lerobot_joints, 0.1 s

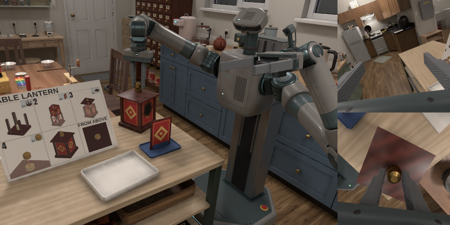R joints 123 40 -105 103 -64 91 21, 564 -212 213, 0 0 -100, 63 -77 0, 37. L joints 60 61 -2 131 -122 81 24, 588 391 448, 98 -17 -7, -18 -97 -19, 128. Torso joints 570. Base. Camera 1144 849 626, -53 -74 -42, -82 57 4
{"right_j1.pos": 123.5, "right_j2.pos": 39.7, "right_j3.pos": -105.2, "right_j4.pos": 102.9, "right_j5.pos": -64.1, "right_j6.pos": 91.3, "right_j7.pos": 20.8, "right_grip.pos": 29, "left_j1.pos": 59.9, "left_j2.pos": 60.7, "left_j3.pos": -2.2, "left_j4.pos": 131.5, "left_j5.pos": -122.1, "left_j6.pos": 80.8, "left_j7.pos": 23.9, "left_grip.pos": 100, "t1.pos": 570.2, "forward.pos": 0.0, "left.pos": 0.0, "turn_left.pos": 0.0}

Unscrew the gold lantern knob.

{"right_j1.pos": 127.2, "right_j2.pos": 38.6, "right_j3.pos": -110.8, "right_j4.pos": 102.6, "right_j5.pos": -61.7, "right_j6.pos": 88.0, "right_j7.pos": 57.4, "right_grip.pos": 29, "left_j1.pos": 59.8, "left_j2.pos": 60.7, "left_j3.pos": -2.2, "left_j4.pos": 131.5, "left_j5.pos": -122.1, "left_j6.pos": 80.7, "left_j7.pos": 23.9, "left_grip.pos": 100, "t1.pos": 570.5, "forward.pos": 0.0, "left.pos": 0.0, "turn_left.pos": 0.0}
